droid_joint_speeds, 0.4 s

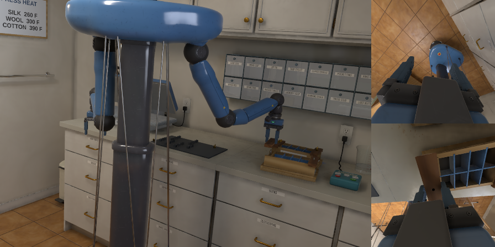R joints 57 26 88 0 -113 -40, 351 -631 153, 1 -1 -100, -30 -95 1, 39. L joints 30 -14 127 0 -113 -15, 298 346 91, 0 0 -100, 26 -97 0, 94. Torso joints 824. Base. Camera -1497 -398 591, 97 13 -21, 15 -99 9

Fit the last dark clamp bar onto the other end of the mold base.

[0.00, -0.03, 0.03, 0.00, 0.02, 0.00, 0.69, 0.07, 0.00, -0.01, 0.02, 0.01, -0.07, 0.00, 0.000, 0.001, -0.001, -0.001]
